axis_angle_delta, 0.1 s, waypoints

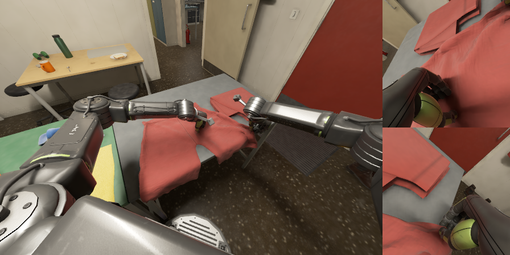R 608 -140 836, 1 1 -100, 75 -66 0, 0, tips 16 44 122, 21 57 125, 4 55 124, -13 53 122, -28 54 109. L 547 120 816, 1 -1 -100, -97 24 -1, 29, tips 15 -25 125, 21 -69 126, 4 -69 125, -13 -70 122, -27 -72 109. Base. Head 18 48. Camera 97 24 1329, 64 21 -74, 31 -95 0

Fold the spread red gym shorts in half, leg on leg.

right position: 0.1 0.3 -0.2; rotation: -0.31 -0.94 -0.11 0.2; thumb: 0.1 1.5 -0.7; index: -0.1 -1.1 -0.4; middle: 0.0 -0.5 -0.2; ring: 0.0 0.0 0.0; little: 0.0 0.0 0.0
left position: -0.1 0.3 -0.6; rotation: 0.58 0.79 0.18 0.5; gripper: 3.3; thumb: -0.2 0.3 0.0; index: 0.0 -0.1 0.0; middle: 0.1 -0.2 0.1; ring: 0.0 0.0 0.0; little: 0.0 0.0 0.0
base: 0.0 0.0 0.0
head: 0.4 0.1
